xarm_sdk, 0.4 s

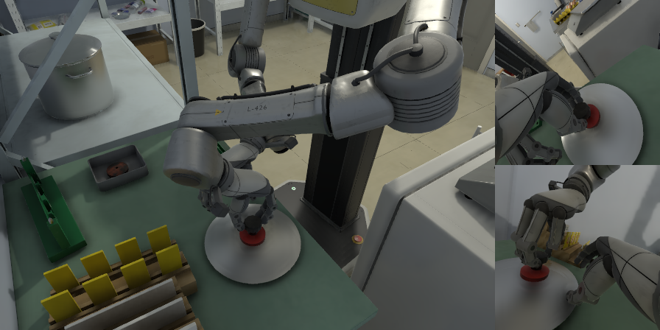R 551 168 888, 47 35 -81, 87 -7 48, 61, tips 12 12 134, 25 90 136, 6 89 135, -11 90 131. L 545 252 910, 0 0 -100, 99 -11 0, 33, tips 14 -25 134, 26 -75 135, 7 -73 135, -11 -47 60. Base. Camera 841 613 1476, -46 -59 -66, -78 62 0
right.set_servo_cartesian([550.6, 168.0, 887.7, 149.3, -19.5, 96.7])
right.set_gripper_position(501)
right.move_thumb(12.3, 12.4, 133.8)
right.move_index(24.6, 89.9, 135.6)
right.move_middle(6.4, 89.4, 135.3)
right.move_ring(-11.2, 90.3, 131.3)
left.set_servo_cartesian([544.7, 251.6, 909.9, 180.0, -0.2, 83.5])
left.set_gripper_position(269)
left.move_thumb(14.3, -24.6, 134.0)
left.move_index(25.8, -74.7, 135.2)
left.move_middle(7.0, -72.6, 134.9)
left.move_ring(-10.6, -47.1, 60.0)
base.move(0.0, 0.0, 0.0)

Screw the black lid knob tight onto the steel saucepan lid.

right.set_servo_cartesian([551.4, 167.3, 883.2, 148.9, -19.1, 96.7])
right.set_gripper_position(562)
right.move_thumb(11.3, 4.9, 133.8)
right.move_ring(-11.3, 90.1, 131.3)
left.set_servo_cartesian([543.7, 251.9, 926.1, 179.8, -0.2, 127.5])
left.set_gripper_position(377)
left.move_thumb(13.2, -18.5, 133.6)
left.move_index(25.9, -82.1, 135.3)
left.move_middle(6.9, -81.3, 134.9)
left.move_ring(-10.6, -44.6, 65.0)
base.move(-0.1, -0.1, 0.0)
